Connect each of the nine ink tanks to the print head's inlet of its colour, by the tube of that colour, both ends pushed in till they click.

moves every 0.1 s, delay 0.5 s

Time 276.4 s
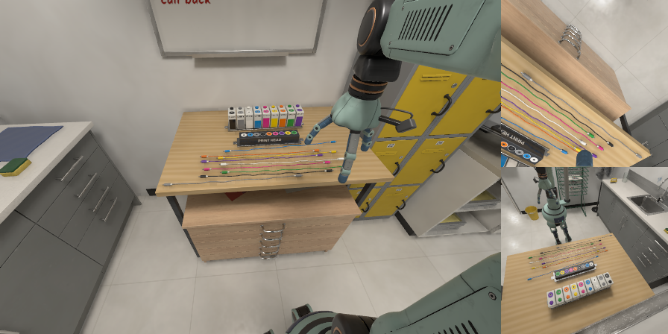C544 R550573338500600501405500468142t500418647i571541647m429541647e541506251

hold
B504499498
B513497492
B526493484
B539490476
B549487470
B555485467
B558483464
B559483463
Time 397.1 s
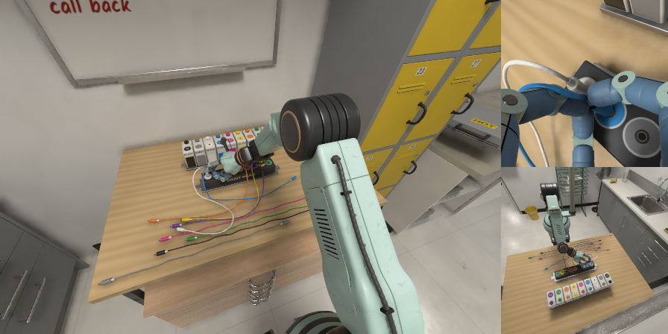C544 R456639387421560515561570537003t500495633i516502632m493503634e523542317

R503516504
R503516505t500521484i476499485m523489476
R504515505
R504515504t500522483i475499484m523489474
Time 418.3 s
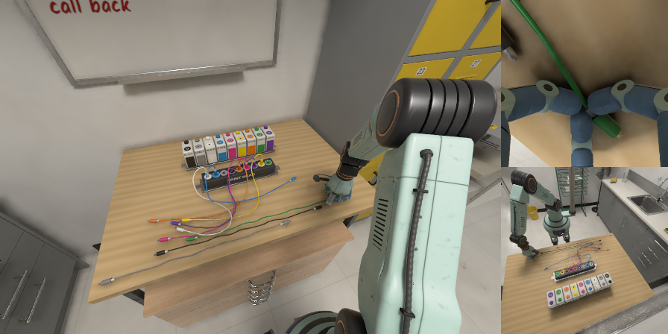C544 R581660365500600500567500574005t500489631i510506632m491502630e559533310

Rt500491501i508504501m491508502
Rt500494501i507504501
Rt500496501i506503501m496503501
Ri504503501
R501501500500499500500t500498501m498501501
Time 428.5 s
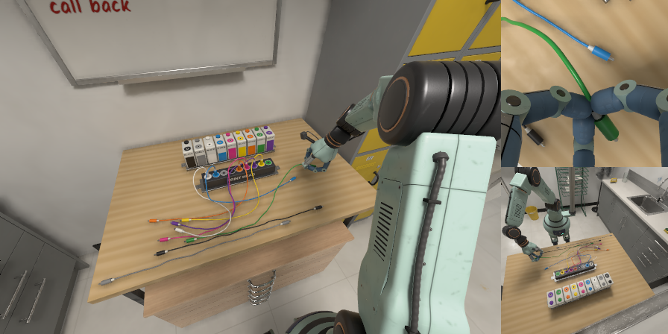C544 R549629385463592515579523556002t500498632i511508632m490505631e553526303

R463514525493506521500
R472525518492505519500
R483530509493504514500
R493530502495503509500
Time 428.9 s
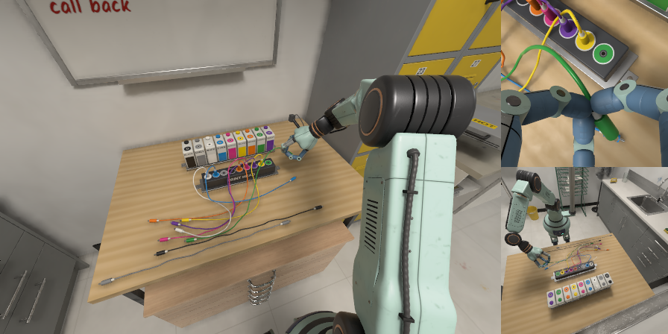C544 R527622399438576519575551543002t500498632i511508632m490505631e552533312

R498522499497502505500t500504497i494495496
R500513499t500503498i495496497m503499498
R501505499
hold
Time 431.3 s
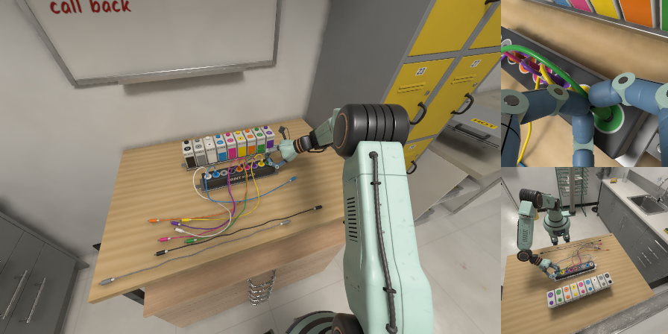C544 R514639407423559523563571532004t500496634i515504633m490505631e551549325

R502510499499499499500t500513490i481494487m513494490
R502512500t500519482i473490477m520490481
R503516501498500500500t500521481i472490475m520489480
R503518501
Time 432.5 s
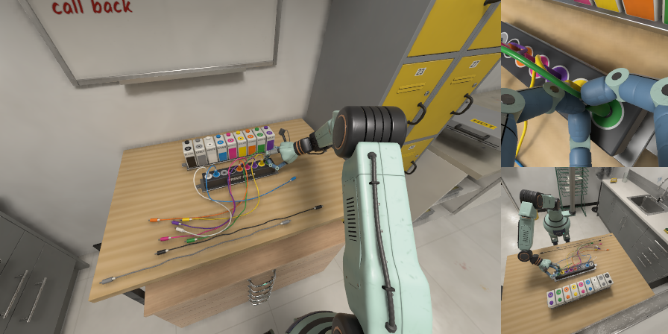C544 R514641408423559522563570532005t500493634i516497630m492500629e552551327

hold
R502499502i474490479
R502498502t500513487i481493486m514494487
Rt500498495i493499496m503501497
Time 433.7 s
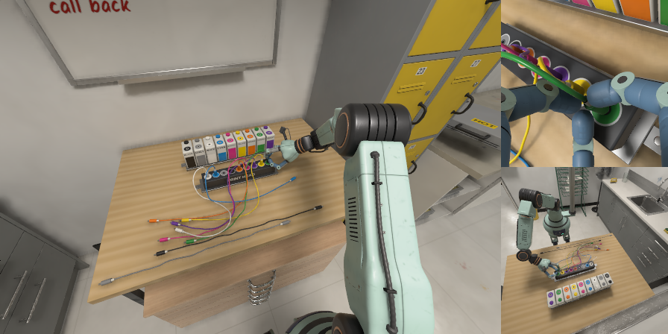C544 R515639407423560522564570531013t500486632i516503632m489506631e551549324

R498500501500499500500i497508501
R498499501500496499500i497508501
R499500501501492499500i497507501
R499501501
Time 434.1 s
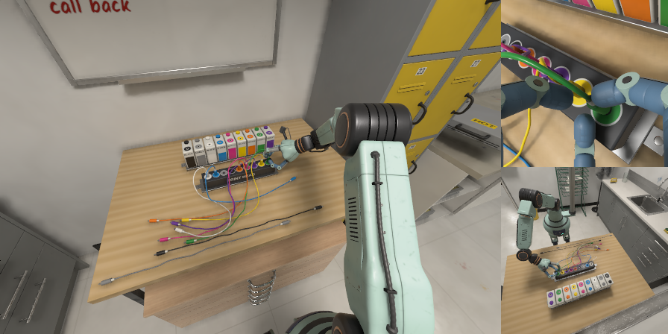C544 R515639407423560522564570531019t500482632i517505632m485509632e552549324

hold
Ri498504502
Ri498503502
hold
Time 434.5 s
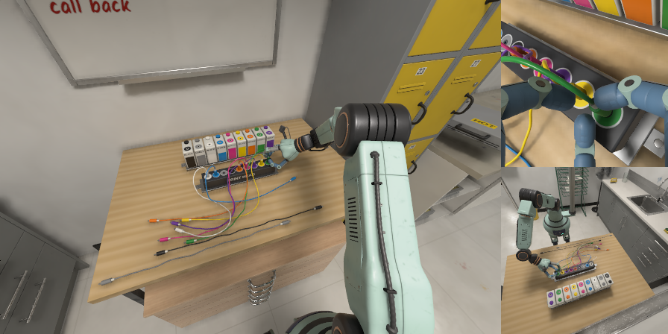C544 R514638407423561520564569533018t500483632i515509632m486509632e551549325

R499502499499499501500i499502501
R498502498i499502501
hold
R498502499499500501500i499502501
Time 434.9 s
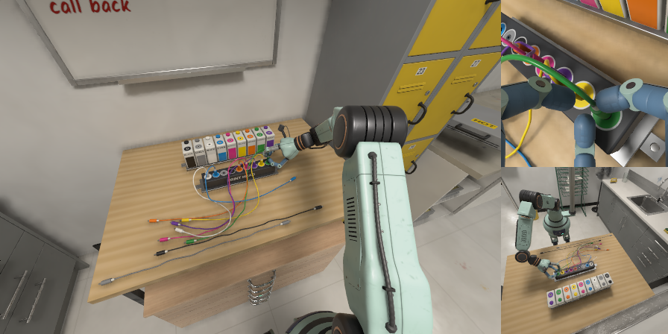C544 R514638407422561517562569537018t500483632i514511632m486509632e552550326

hold
hold
R500502499i500502500
hold
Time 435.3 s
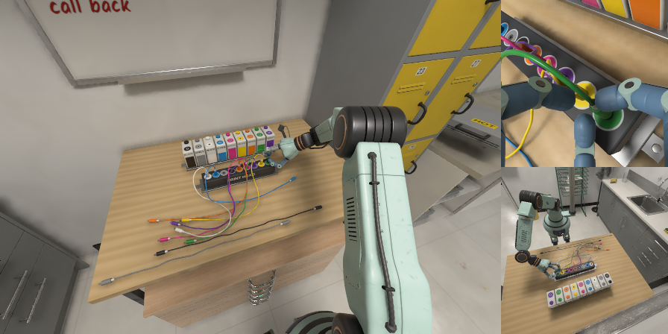C544 R514638407422560516561570537018t500483632i514510633m486509632e552551326

hold
hold
Ri499502501
R500502500500500499500
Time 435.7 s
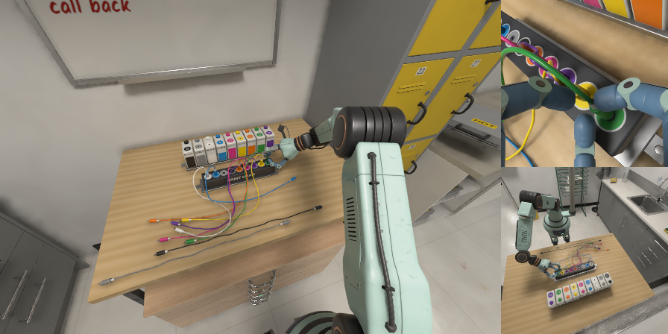C544 R513638407421560516561570537018t500483632i514509633m486509632e552551326

Ri499501501
hold
hold
Rt500505500i495498500m504497500
hold
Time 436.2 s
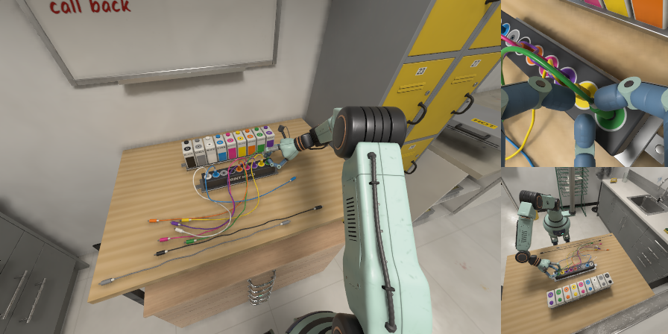C544 R513638407421560516561570537018t500483632i515509633m486509632e552551326

Ri499500499
Rt500504500i501502500m500501500
Rt500504500m500501500
Rt500504500m499501500
Rt500505500
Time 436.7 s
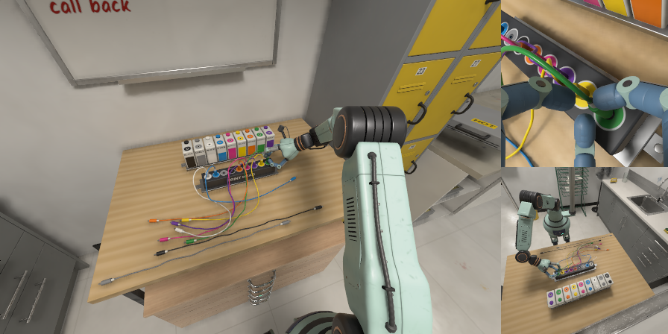C544 R514638407422560516561570537016t500484632i514507633m486508632e551551326

Rt500505500
Rt500505500
Rt500506499i499501500
Rt500502498i496499498m503498498
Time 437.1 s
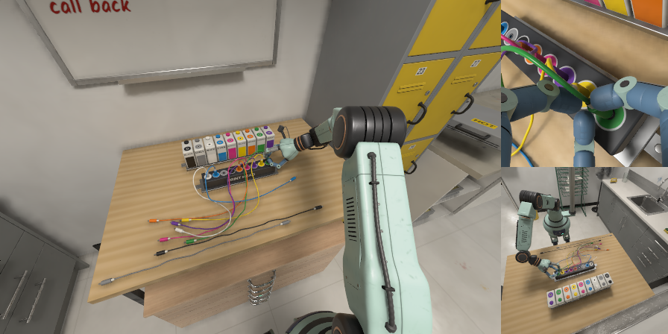C544 R513638407422560516561570537010t500490633i514506632m488507633e551551326

R500501500t500504496i493497496m506496496
Rt500505495i490495494m508495495
Ri490496495
hold
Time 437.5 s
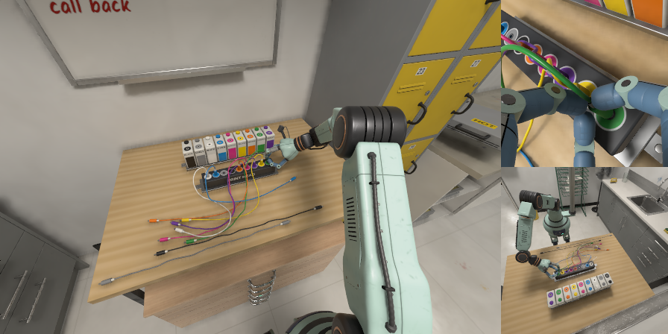C544 R513638407422560516561570537008t500494633i514507633m487507633e551551326

hold
R501504500t500507495i488494493m507497496
R502508500t500513490i481490486m514493489
R502512501499500500500t500518484i474487477m521489481
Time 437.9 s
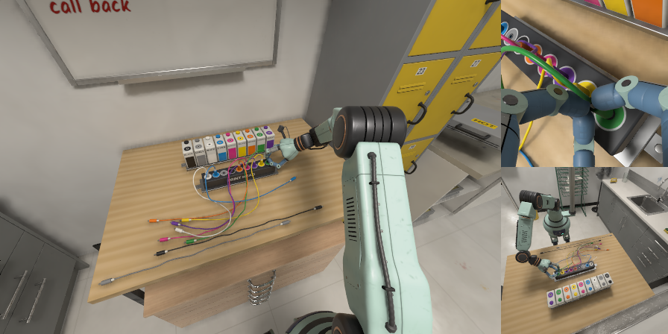C544 R513638406422560516561570537005t500496632i514507632m490505631e551551326

R501514501i474488476m521490480
R501516501t500519483
R502518501m521490479
R504517502i473492478
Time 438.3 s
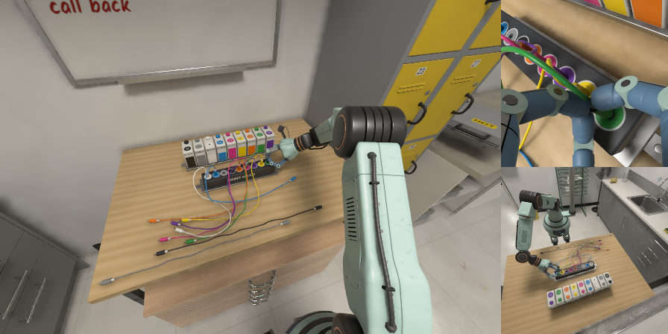C544 R514638407422560516561570537004t500496632i514506633m491504630e552551326

R504515502
R503507501
R502499500
R502498501
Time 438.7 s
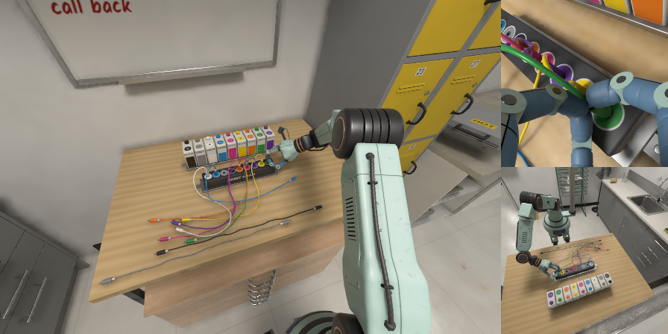C544 R514640407421560516561570538003t500495632i515501631m491502631e552553328

hold
R501501501
R501501501
hold
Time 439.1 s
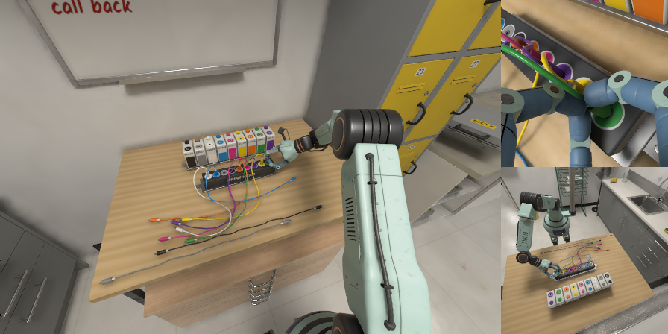C544 R514640407422560516561570537004t500494632i515500631m491501631e552552327

hold
hold
hold
hold
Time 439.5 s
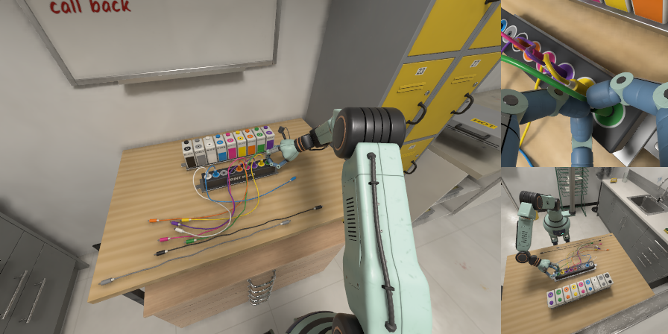C544 R514639406422560516561570537002t500496632i514502632m492502631e552552326

hold
R502502503
R503503504
R503506504
R503509503
R502511503
R502513503
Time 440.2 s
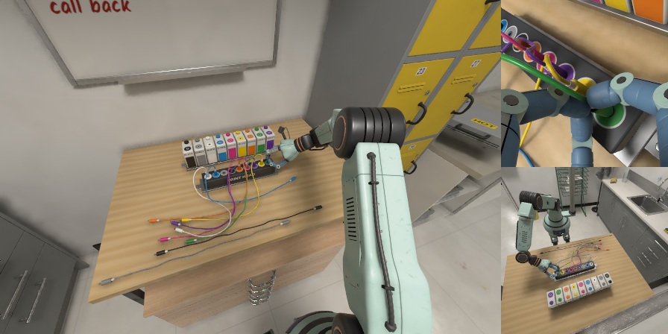C544 R514639406422560516561570537002t500497632i514503632m492502631e552552326

R503515503
R503516502
R502514503
hold
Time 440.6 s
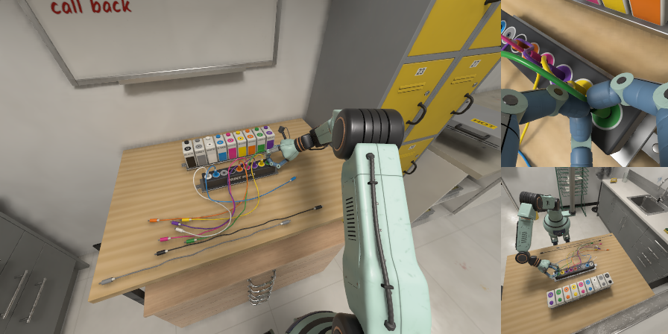C544 R514640408422560516561570537002t500496632i514503632m491501631e552553328

hold
R501506501
R500500500
R500499500
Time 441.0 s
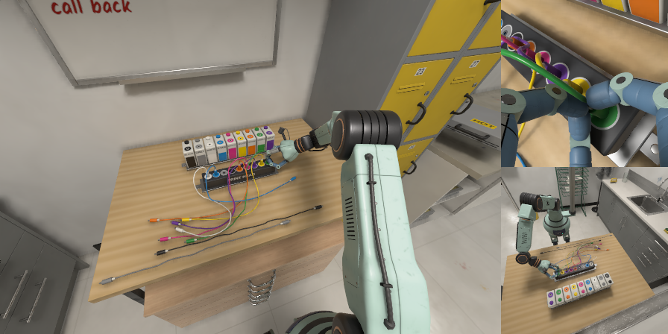C544 R514641408421560516561570537002t500495631i514502631m492500631e552554328

hold
hold
R502500500t500518485m521491479
Rt500510491i481492485m514495486
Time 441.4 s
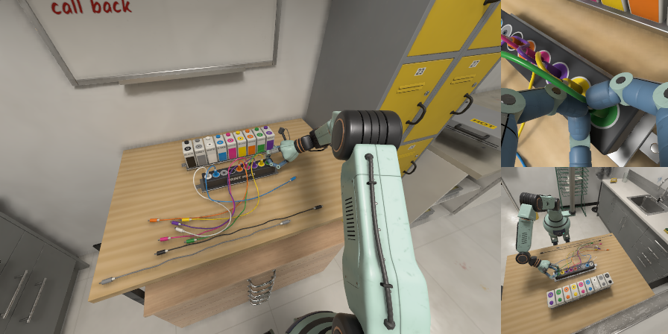C544 R514641408422560516561570537002t500495631i514502631m492500631e552553328

R502499500t500493498i495500495m500503496
R502498500t500481502i505506500m490509501
R501497500t500479503i507507501m489509502
R501496499t500482502i508507502m490508504
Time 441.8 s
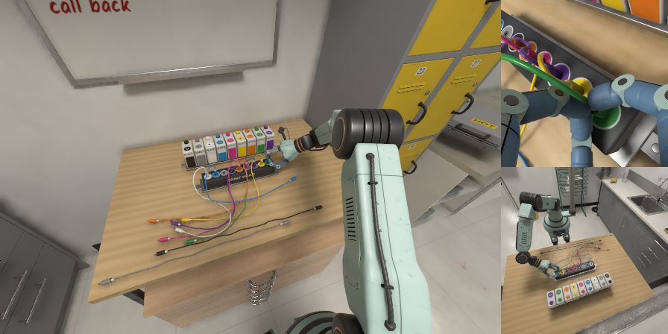C544 R514640407422560516561570537001t500497631i513504632m492502631e552553327

R504491498501499499500t500494500i504503501
R509483497502499497500t500501499
R513469495505498492500
R517458492508496487500
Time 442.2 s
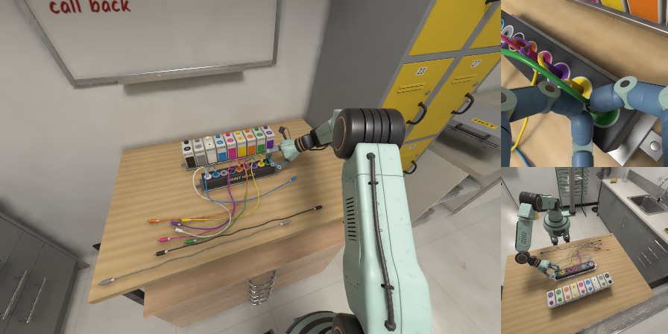C544 R515640407422560516561570537014t500485632i515507631m488506630e552552327

R520453484510494481500
R522457476510493478500
R527474466507494477500
R532493459503495477500
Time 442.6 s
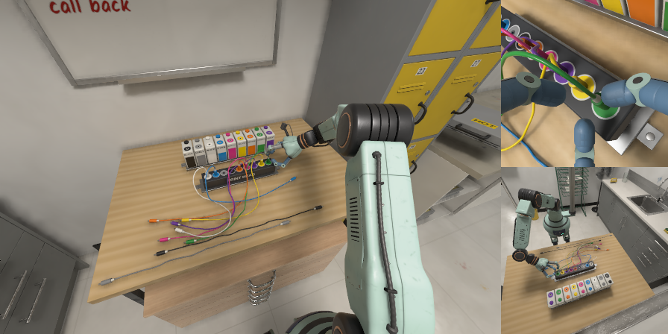C544 R517634406424563516563567539031t500476633i520512633m480512633e553549324

R534511455499494478500
R536524454496493478500
R536531455494492479500
R535534456493491480500
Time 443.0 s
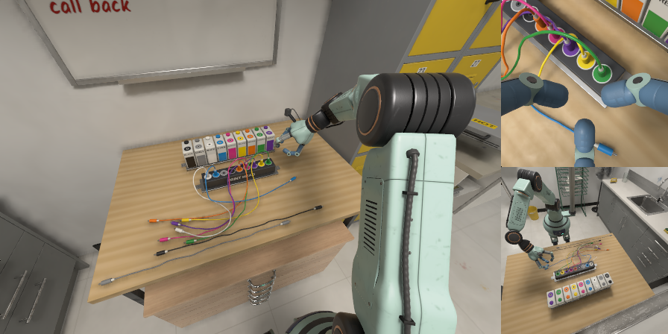C544 R527616398443579521575540553030t500477632i520512632m480512633e550531310

R533536457493490482500
R531536460493489484500
R527532466493490487500
R521527473494492490500
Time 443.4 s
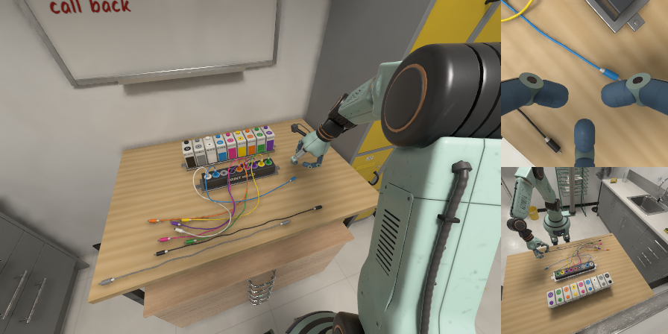C544 R544622378469594517579515560030t500477632i520512632m480512633e548520295

R514519482496495493500
R507511490
R503505496
R501502499
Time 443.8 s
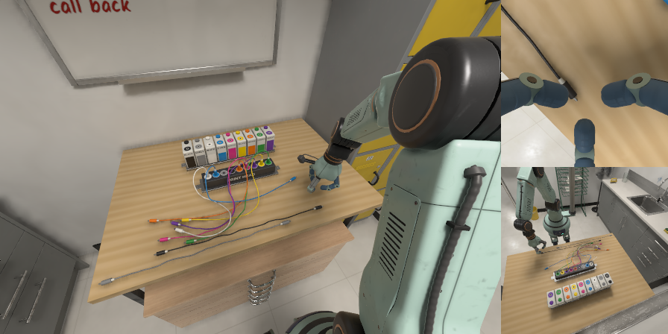C544 R558637360492600505571502571030t500477632i520512632m480512633e548518292

hold
hold
R496507498
R492515497
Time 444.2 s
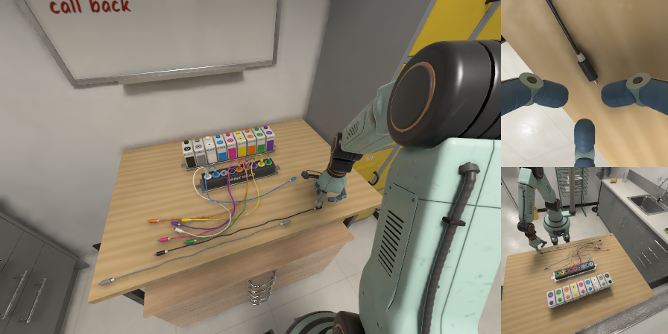C544 R564644353500600500566500575030t500477632i520512632m480512633e549519294

R488523497499501499500
R488528498
R492525498500501500500
R497518499t500506500i495497500m505497500
R499511499t500502500i498499500m501499499
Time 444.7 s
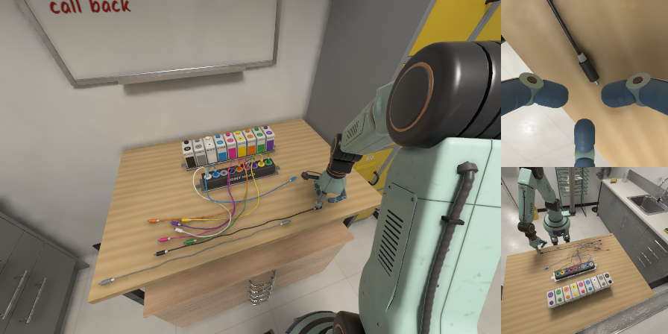C544 R563645353500600500567500575030t500477632i520512632m480512633e549520294

R500508500t500503499i496498498m504497498
R500505500t500503500i496498500m505497500
R500503500m504498500
R500502500t500503501i497498501m504498501
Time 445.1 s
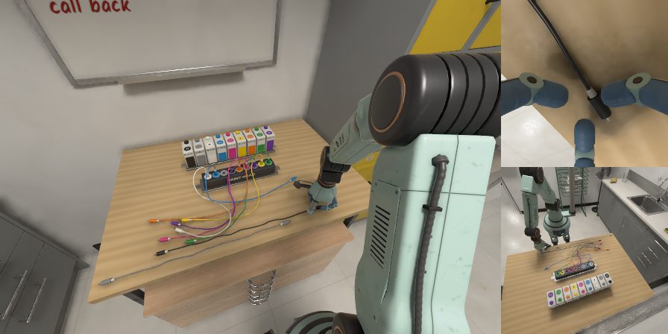C544 R559656352501600499568500574030t500477632i520512632m480512633e548524300

R500502500t500504500i496498500m504498500
Rt500504500i496498500m504498500
Rt500504500i500500501m500500501
Rt500504500m499501500
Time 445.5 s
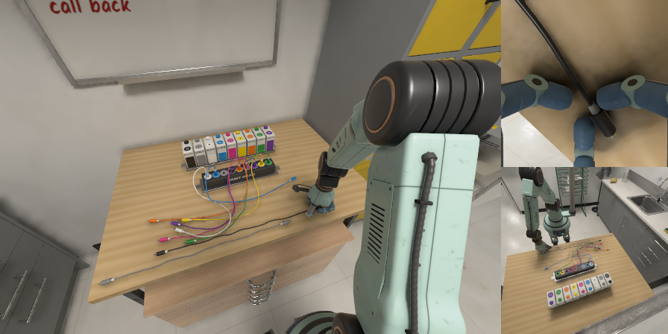C544 R559660352500600499568500574021t500481632i516509632m484509632e548526303

Rt500504500i501501500
Rt500504500
Rt500504500
Rt500504501
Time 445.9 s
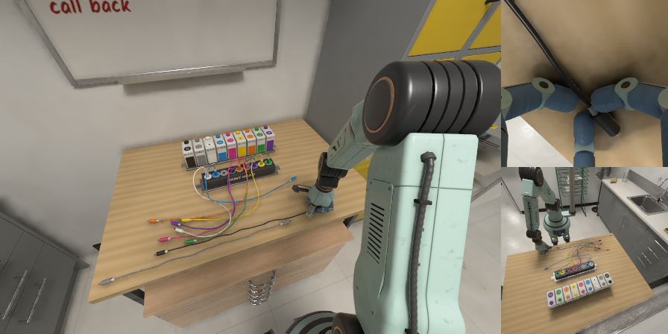C544 R559660352500600500568500574012t500486632i513507632m488507632e548526304

Rt500504501
Rt500504501
Rt500505500
Rt500505500
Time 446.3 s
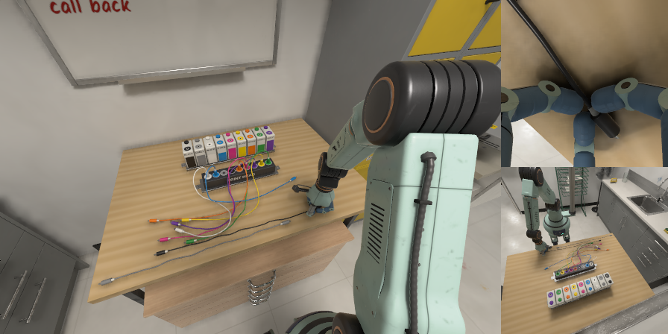C544 R559660352500600500568500574010t500491632i513508632m487507632e548526304

Rt500501499i498498499m503498499
Rt500502497i494496497m506496497
Rt500504496i492494495m508495495
Ri493495496
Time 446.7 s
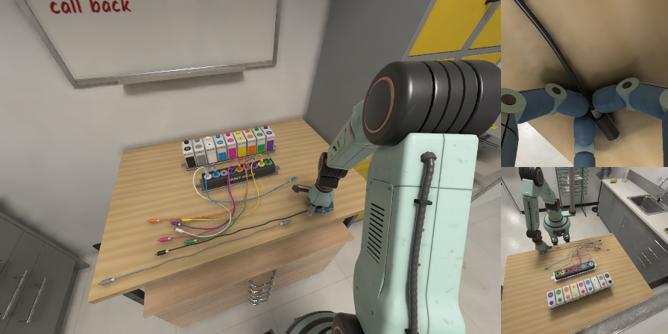C544 R559660352500600500568500574008t500495632i513508632m487507632e548526304

hold
Rm505498497
hold
hold
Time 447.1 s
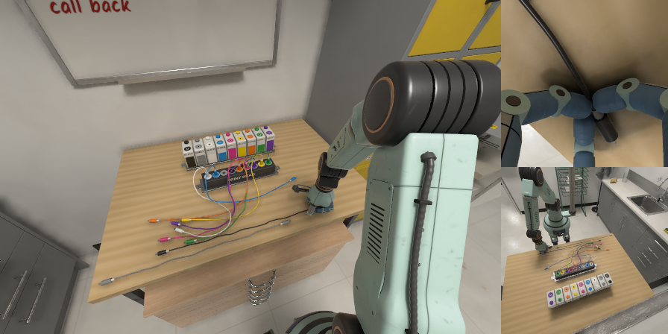C544 R559660352500600500568500574004t500498632i513508632m489506632e548526304

hold
R497494502500501500500
R493485504501502501500
R485472508503505504500t500502499i496497498m503499499
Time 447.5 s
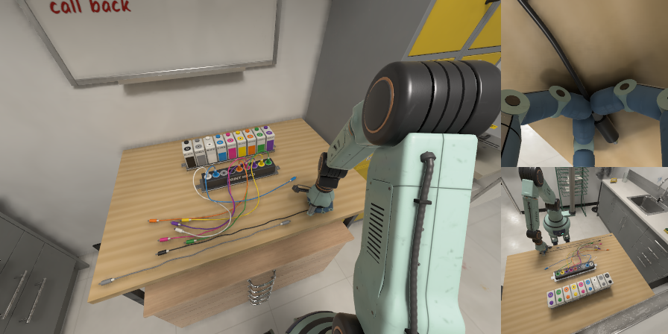C544 R559660352500600500568500574002t500498631i511508631m490505631e548526304

R476462511505508507500t500501500i498498500m501500500
R466459516506510511500i498498499
R457462520505511514500t500502498i497497498m502499498
R450468525504511516500t500503498i495497497m504498498
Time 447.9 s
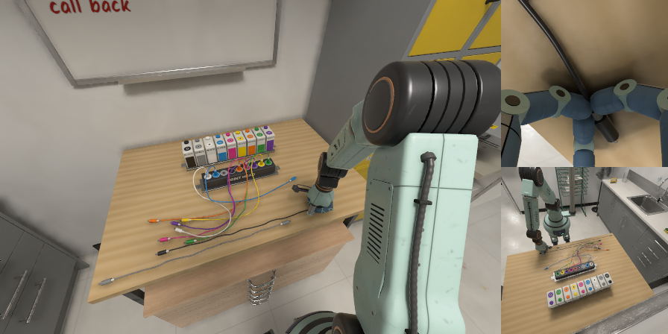C544 R558659352500600499568500573002t500498631i511508631m490505631e548526303

R446475527503510518500t500504498
R444479529502509519500t500504497i494496496m505498497
R444482529500508520500t500505497m506497496
R443483529499508521500i493495496
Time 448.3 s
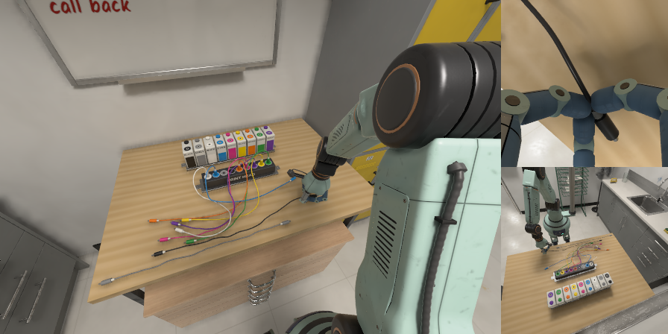C544 R548644357491599507576503565003t500497632i512507632m490505632e545519294

R442483530499507521500
R442485530499506521500
R443487531498506522500m506497496
R444491532497506523500t500505496
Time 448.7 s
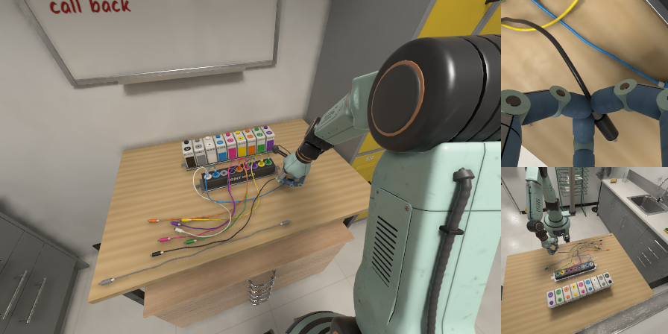C544 R524632369468594514582520553002t500498632i511508632m490505632e542518292

R445497531496506522500
R452509527494506520500
R460521521493506519500
R474529512493505514500
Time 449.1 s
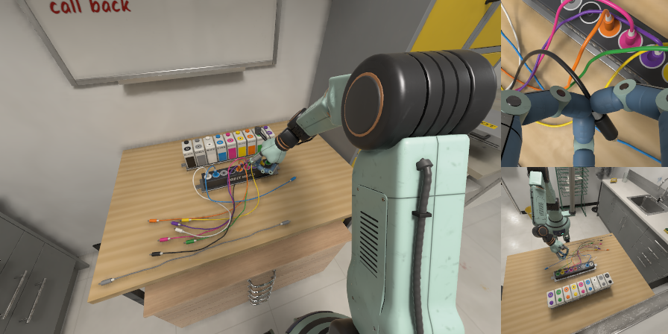C544 R498624382443581517577545544001t500498632i511508632m490505631e538523300

R487532504495504509500
R495525500497502505500t500504497i494496496m505498497
R499515499t500503498i496497498m503499499
R501507499i497497498m502499499
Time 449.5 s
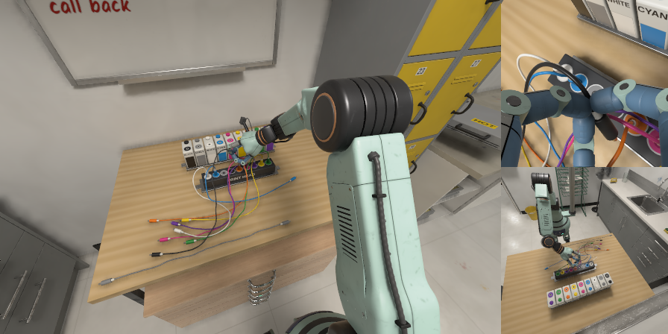C544 R474622394423561517563570534001t500498632i511507632m491505631e533535312

R501503499t500502499
hold
Rt500503498
hold
